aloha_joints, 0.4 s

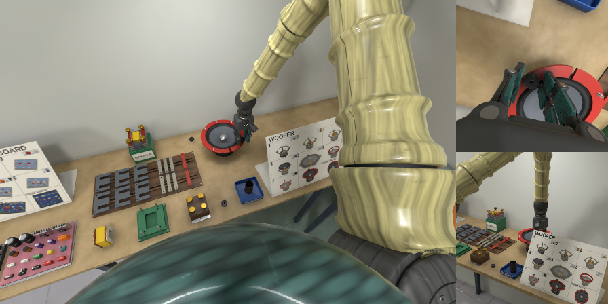R joints 123 19 8 105 -45 -24 31, 708 -303 132, 1 0 -100, 1 100 0, 37. Torso joints 786. Base. Head -19 52. Camera 122 -25 847, 58 -20 -79, -33 -94 0
[2.146, 0.340, 0.131, 1.830, -0.793, -0.416, 0.537, 0.33, 0.786, 0.000, 0.000, 0.000, -0.334, 0.908]

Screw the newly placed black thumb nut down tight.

[2.111, 0.490, 0.274, 1.829, -1.094, -0.550, -0.141, 0.33, 0.786, 0.000, 0.000, 0.000, -0.334, 0.908]
